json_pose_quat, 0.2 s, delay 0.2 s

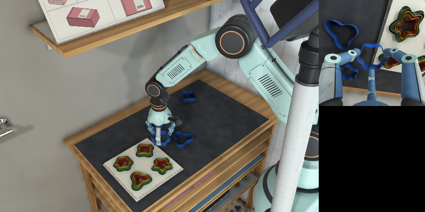R 468 199 940, -1 -1 -100, 29 96 -1, 63, tips 0 -39 146, 34 20 146, -34 19 147. Base. Camera -255 777 1823, 61 -49 -62, -64 -77 -3
{"arm": {"position": [0.468, 0.199, 0.940], "rotation": [0.003, -0.149, -0.989, 0.006], "gripper": 0.063, "thumb": [0.000, -0.039, 0.146], "index": [0.034, 0.020, 0.146], "middle": [-0.034, 0.019, 0.147]}, "base": [0.000, 0.000, 0.000]}

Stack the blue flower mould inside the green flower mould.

{"arm": {"position": [0.477, 0.304, 0.938], "rotation": [0.000, -0.063, -0.998, 0.001], "gripper": 0.048, "thumb": [0.000, -0.036, 0.146], "index": [0.030, 0.017, 0.146], "middle": [-0.030, 0.016, 0.146]}}
